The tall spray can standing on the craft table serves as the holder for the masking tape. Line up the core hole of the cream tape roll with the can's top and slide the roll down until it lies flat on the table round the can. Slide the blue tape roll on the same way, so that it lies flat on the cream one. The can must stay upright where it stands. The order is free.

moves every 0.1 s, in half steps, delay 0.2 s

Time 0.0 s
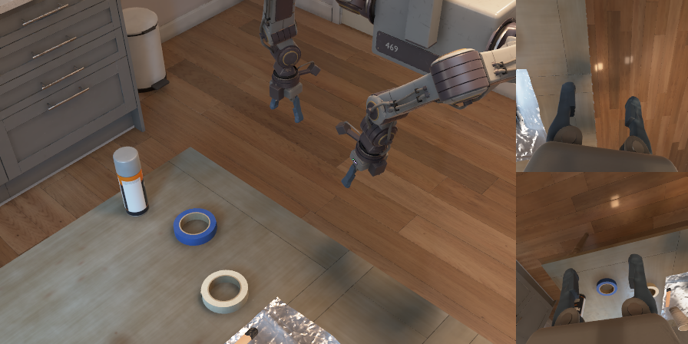C542 R505772611500600500571500430072e504659593 L547774550489597523588499547072e580676507

hold
R500498492500504498500 L498500494
R499498478498508496500 L497498484502498502500
R499494448497518490500 L490494459504494504500
R500490416493530484500 L483488435508490508500
R500486384491542478500 L477484411509488511500
R499484360489550473500 L473480392511484513500
R500482346489556471500 L472480382513484513500
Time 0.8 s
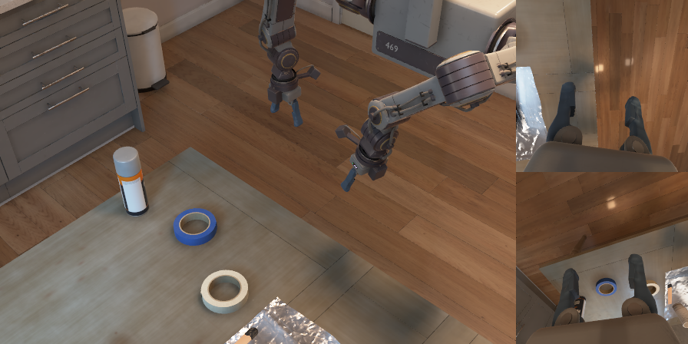C542 R505771602506600497563494422072e508657591 L545773543485596526587500550072e585675502

R500480340488558469500 L470478376513482515500
R500478338488558469500 L468478376513482515500
R498478338488558469500 L468478374513482515500
R498478336488560469500 L470480374511482515500
R496478336488560469500 L470480374511482515500
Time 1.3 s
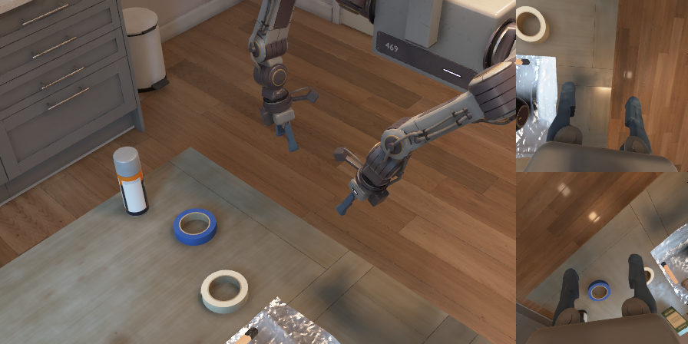C542 R505768571522596485526479406072e508657590 L539769520473591532580503560072e598676492

R498478336486560467500 L472478376511482515500
R500478340486560467500 L474478379513482515500
R506478346486562467500 L480478385513482515500
R514478353486562469500 L489478393513482517500
R525478361486564467500 L501478402513482517500
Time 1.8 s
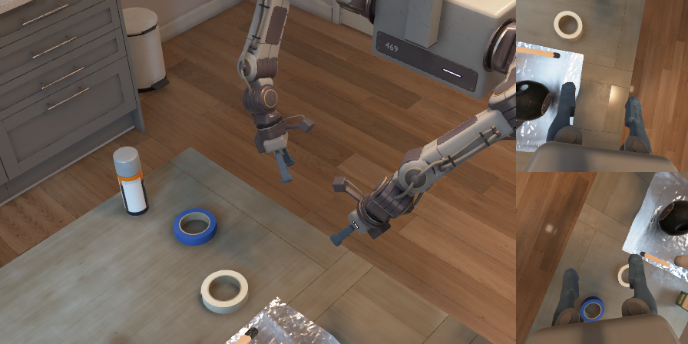C542 R505764539532588466482471406072e503666589 L533764495461585535572504569072e604681488

R537478370486564467500 L511478410513482517500
R546478380486566467500 L522476421513480517500
R556478389486566467500 L532476430513480515500
R565476395484566467500 L539476438513480515500
R571476402484566465500 L545476442515480515500
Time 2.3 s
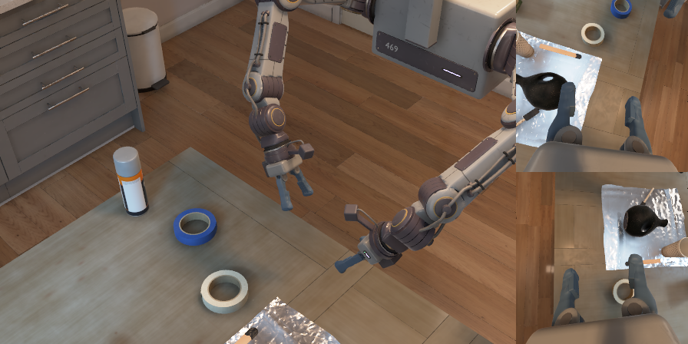C542 R511759512531577445438473426072e502674584 L534760476447576537562505578072e611686485

R575476404486566465500 L549476446515480517500
R575478406486568465500 L551474447515482517500
R573478410486566467500e549524450 L549476448513482517500
R570480418486562469500 L547478450513482515500
R558484433489550475500 L538482460511486513500
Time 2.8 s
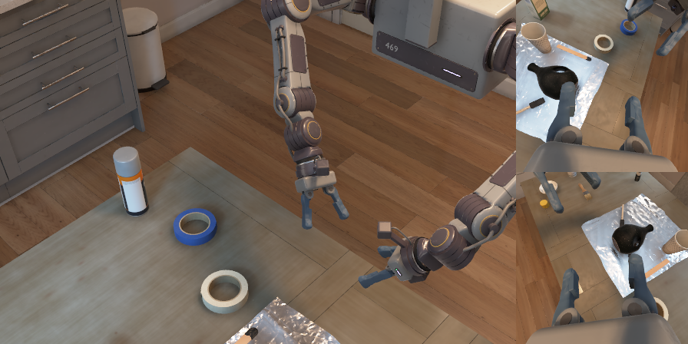C542 R526754492519565427407487464072e508679576 L544755465434566537550502586072e624689482

R543488450491538482500 L528486469508490508500
R526494469495524490500 L517490481506494506500
R513496485
hold
hold
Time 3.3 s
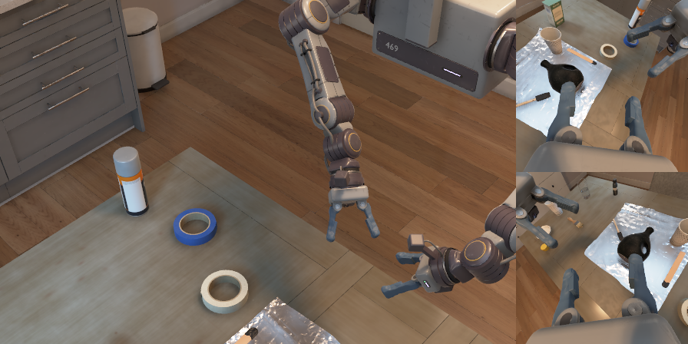C542 R535752480505559419400500493072e516683570 L550751458427559535543500590072e629691482

hold
B500499500
B501494501
B502486502
B504475503
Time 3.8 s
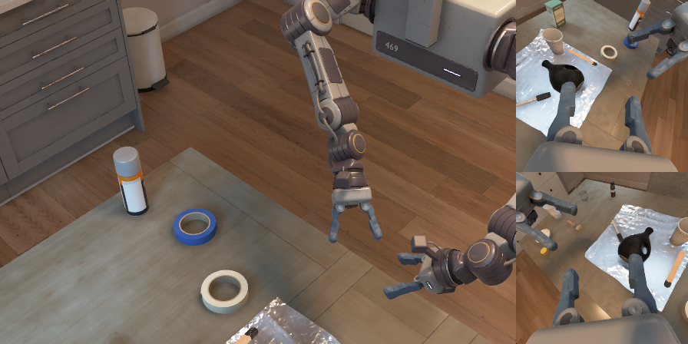C542 R535751480504558419400500495072e516683570 L550751458427558535543500590072e629691482

B506465504
B507457506
B508450507
B510444508
B511439508
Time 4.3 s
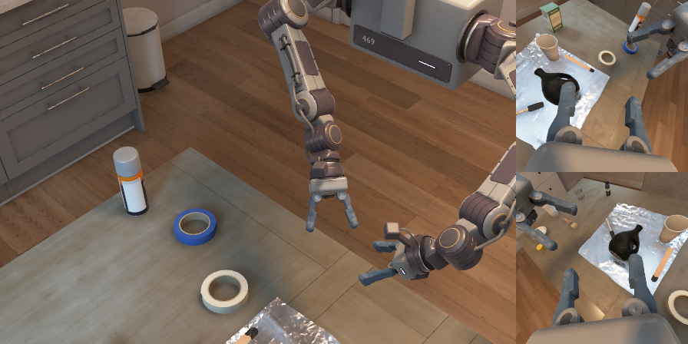C542 R521751491506558419400500493072e499683581 L536751469426558533541500591072e615691495

B511436508
B511434509
B511433509
R500500500 B511434509
B511436509
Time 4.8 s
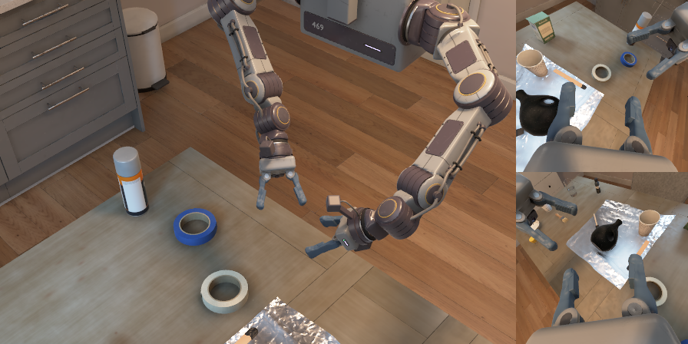C542 R497751507508558419401500490072e476683594 L513751485425558531538500592072e594691511

B510440508
B509446507
B508452506
B507460506
B505468504
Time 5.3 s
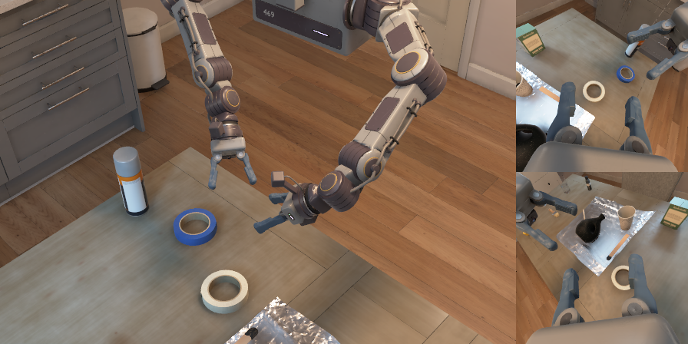C542 R471752524511558420401500486072e444683612 L487751503424558529535500594072e564691534

B503478503
B502487502
hold
hold
hold
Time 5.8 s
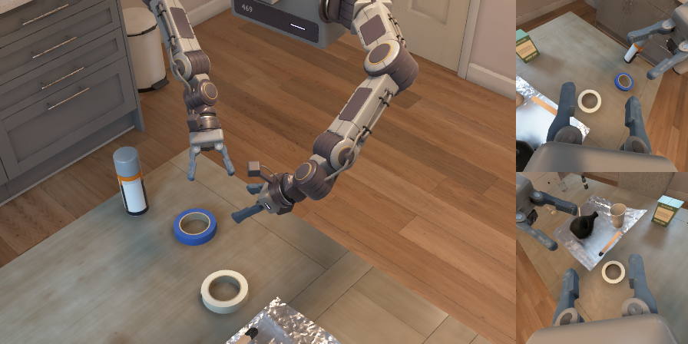C542 R462751529512558420401500485072e434683617 L479751508424558528534500594072e556691540

hold
hold
R500502500 L500502500
R500506500e500506500 L500506500e500506500
R500516500e500516500 L500516500e500516500
R500528500e500528500 L500528500e500528500
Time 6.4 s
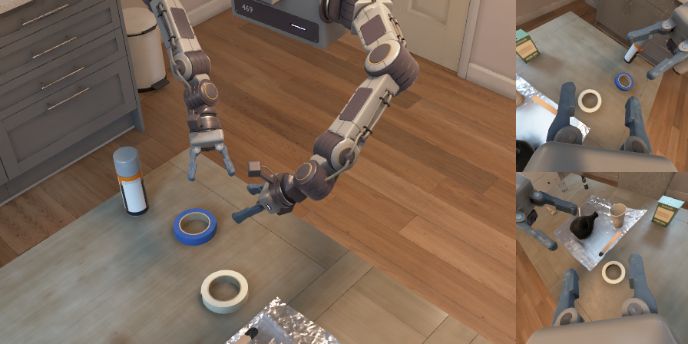C542 R463752529512558420401500485072e435683617 L479752508424558528534500594072e556691539

R500538500e500540500 L500538500e500540500
R500550500e500550500 L500550500e500550500
R500560500e500558500 L500560500e500558500
R500566500e500564498 L500568500e498562500
R500564500e500562498 L500564500e498560500
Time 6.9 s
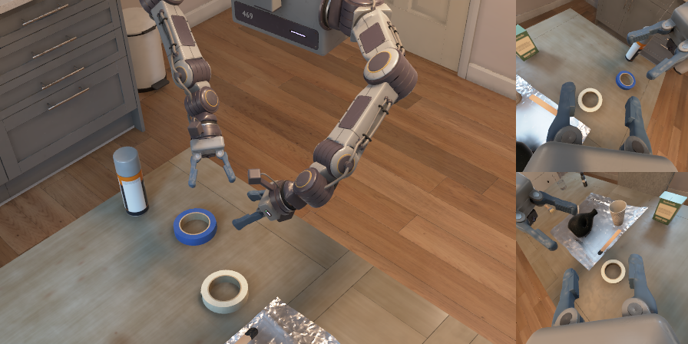C542 R463759529512558420401500485072e435691617 L479758508424558528534500594072e556699539

R500560500e500558498 L500558500e498556500
R500550500e500550500 L500550500e500548500
R500550500e500550500 L500550500e500550500
R500548500e500550500 L500548500e500550500
R500550500e500550500 L500550500e502552500
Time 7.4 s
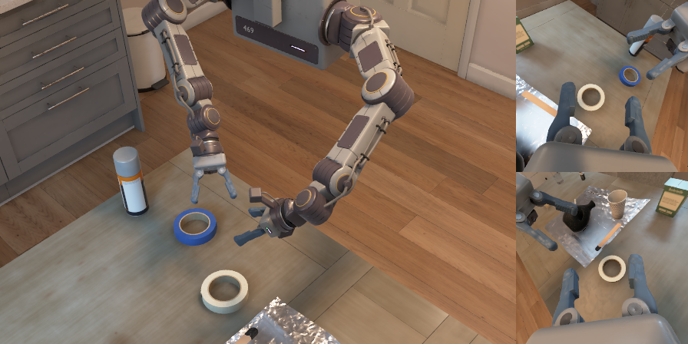C542 R463770529512558420401500485072e435700617 L479770508424558528534500594072e555709539

R500550500e500550500 L500550500e500550500
R500548500e500548500 L500548500e500548500
R500548500e500548500 L500548500e500548500
R500548500e500548500 L500548500e500548500
R500546500e500546500 L500546500e500546500
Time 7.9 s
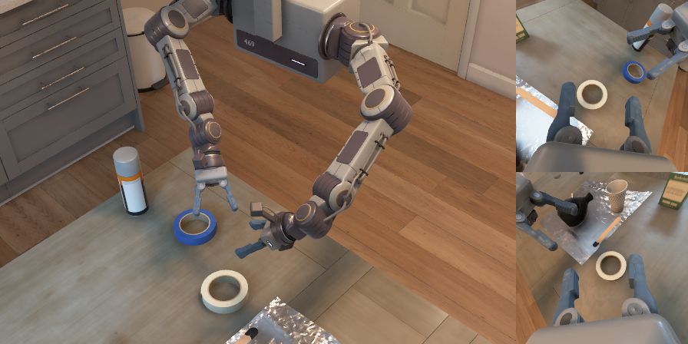C542 R463781529512558420401500485072e435712617 L479781508424558528534500594072e556720539

R500544500e500544500 L500544500e500544500
R500546500e500544500 L500544500e500544502
R500544500e500544500 L500544500e500544500
R500544500e500544500 L500544500e500544500
R500544500e500544500 L500544500e500544500
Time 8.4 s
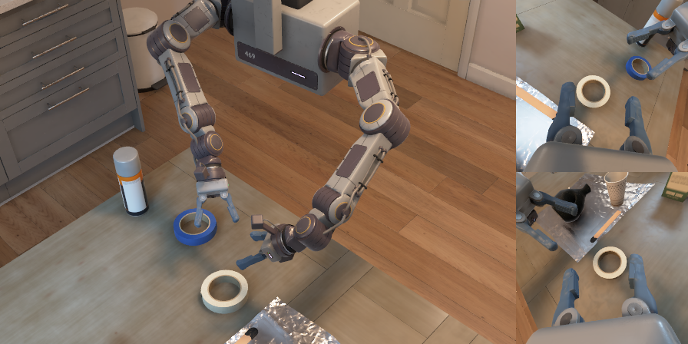C542 R463790529512558420401500485072e435721616 L479790508424558528534500594072e556730539

R500542500e500542500 L500542500e500542500
R500540500e500540500 L500540500e500540500
R500538500e500538500 L500538500e502538502
R500540500e500540500 L500540500e500540500
R500540500e500540500 L500540500e500540502
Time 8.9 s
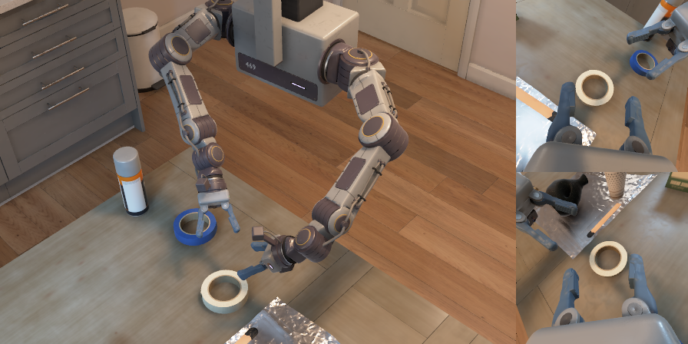C542 R463798529512558420401500485072e435730616 L479798508424558528534500594072e556738539

R500542500e500542500 L500542500e500542500
R500542500e500544500 L500542500e500544500
R500548500e500548500 L500548500e500548500
R500550500e500550500 L500550500e500550500
R500550500e500550500 L500550500e500550500
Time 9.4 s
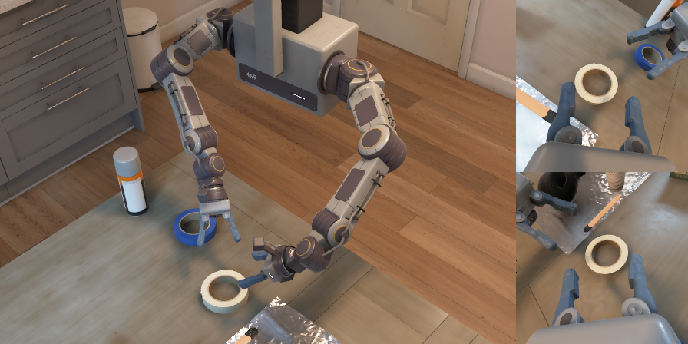C542 R463806529512558420401500485072e435736617 L479806508424558528534500594072e556745539

R500546500e500546500 L500546500e502546502
R500540500e500542502 L500540500e502542500
R500530500e500532502 L500530500e504534500
Re500520502 L500518500
R500508500
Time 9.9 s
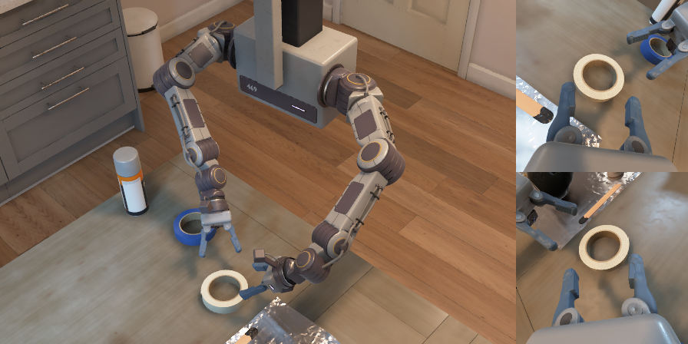C542 R463816529512558420401500485072e435747617 L479816508424558528534500594072e556756539

hold
hold
L500502500
hold
hold
R500510496 L498510500
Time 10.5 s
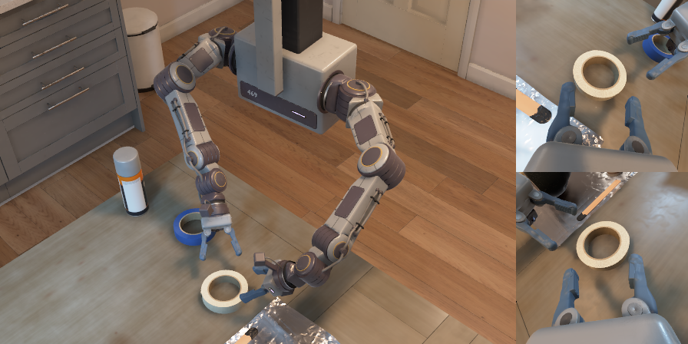C542 R463817529512558420401500485072e435748617 L479817508424558528534500594072e556757539

R500522492 L494522500
R501542484 L488542499
R501556478 L484556499
R501558476 L482560501
R503552476 L480552503
R503534476 L480536507
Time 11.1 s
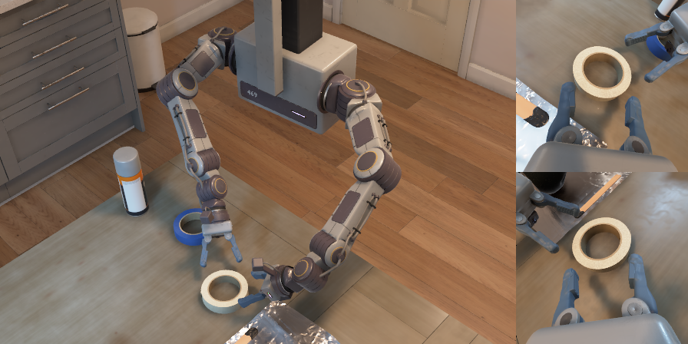C542 R463824526512559420401500485072e437756615 L477824508424558528534500594072e552763539

R505520478 L480522509
R507508482 L481510511
R509504486 L487504511
R511502489
hold
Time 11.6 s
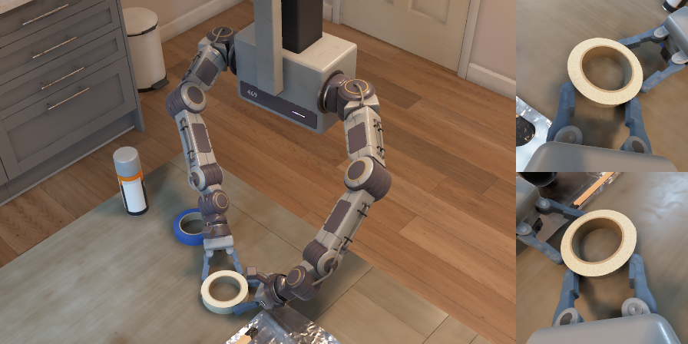C542 R463830522511559420401499486072e441762613 L474829508424558527534500594072e549766539

hold
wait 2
R510498493 L489498513
R510492493 L489492513
R510482493 L489482513
R508470492 L487470513
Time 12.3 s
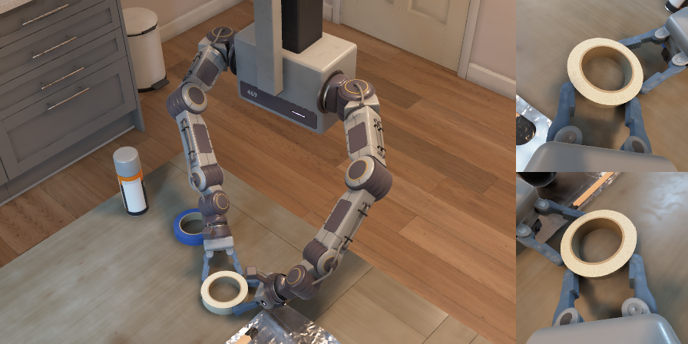C542 R463830522511559420401499486072e441762613 L474829508423559526533500595072e550765539

R502456500 L483458521
R493446510500496498500 L474448531502500500500
R479438525500492500500 L461438548502496500500
R466430538498488500500 L451430564502494502500
R453424552498486500500 L440424577502492502500
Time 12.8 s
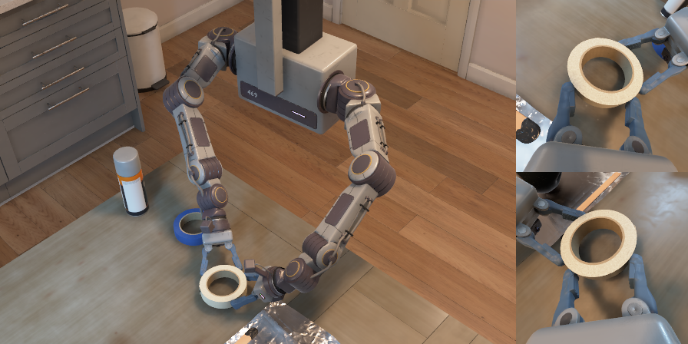C542 R462823523512559420401500485072e437754615 L473822510423559526532500595072e552759539

R449420561498484498500 L433420587502490502500
R444418567500484498500 L429418592502490500500
R444416569500484498500 L429416594502490500500
R444416569500482500500 L427416594502490502500
R444416569498482500500 L429416594500490502500
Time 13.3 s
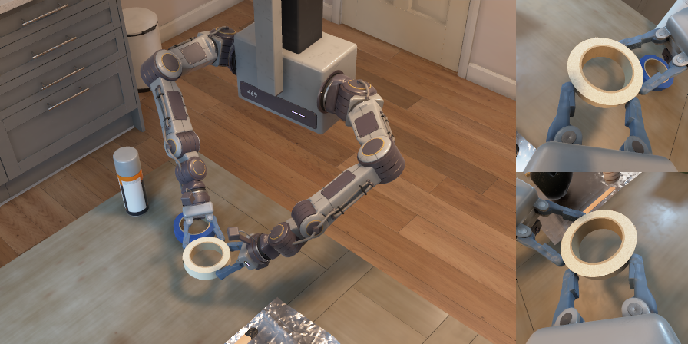C542 R450808536518559421403499477072e422739628 L462808524421559518523500597072e556749540

R444416569498482498500 L427416594500490502500
R444416569498482498500 L427414592502490502500
R444418569500482498500 L427416592502490502500
R444418569500482500500 L427416592502490502500
R444422571500482500500 L427420594502490502500
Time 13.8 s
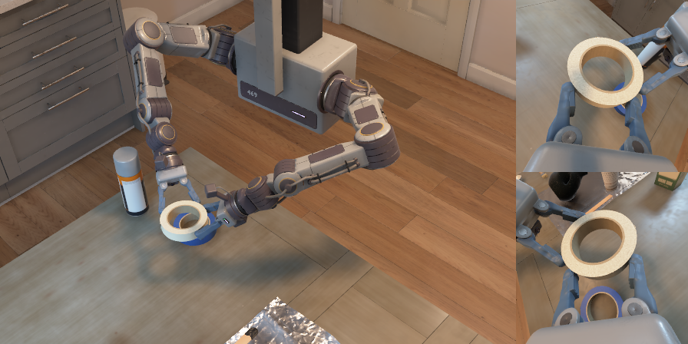C542 R436791551526559423405500467072e412728648 L449791540420559510512500599072e550740542

R442430573498482500500 L425426596502490502500
R440444577500480500500 L423442600502490500500
R436460579500480500500 L419458602500488500500
R432478583500478500500 L414474606500488502500
R430492584498478500500 L412488610502486502500
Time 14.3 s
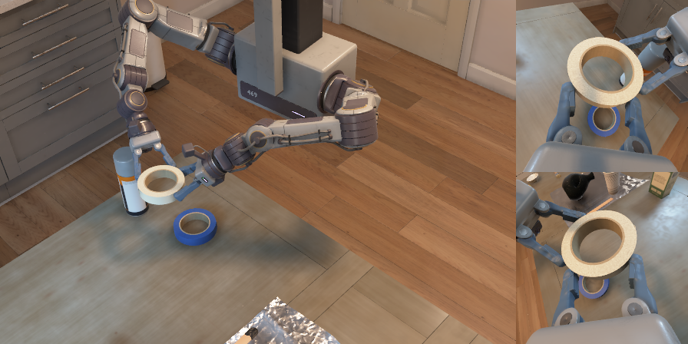C542 R423778565533559426409500459072e409724664 L437778556419559503503500600072e540731546

R429502588498478498500 L412498612502486502500
R429506588498478498500 L412502612502486502500
R434508585500480500500 L414502608502488502500
R440506577500480500500 L421502598502490502500
R457506560500484500500 L436502579502492502500
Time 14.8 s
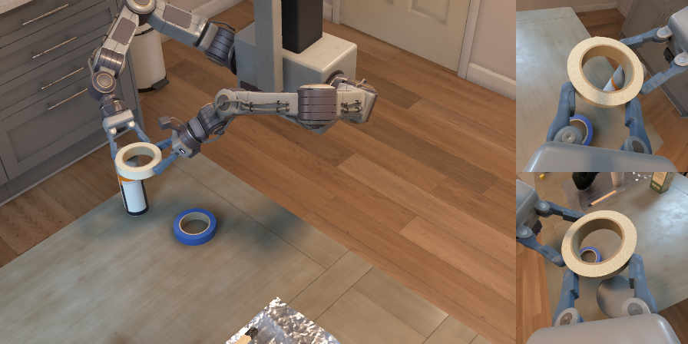C542 R407776583543559431415500447072e406727678 L422776575420559492491500600072e518725558

R474504541500488500500 L453500558
R491504520 L470500537
L481500521500502504500
hold
R512502497 L489498509
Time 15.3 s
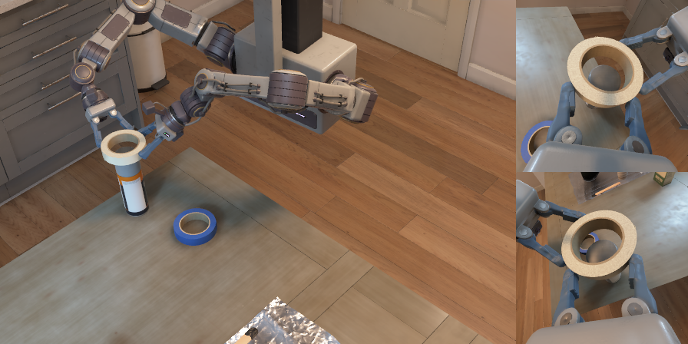C542 R396776596548559435419500441072e405730684 L411776589421559486483500598072e504725572

hold
hold
R512506497 L490502507
R514512497 L491508510
R514522497 L491518510
R514532497 L491528510
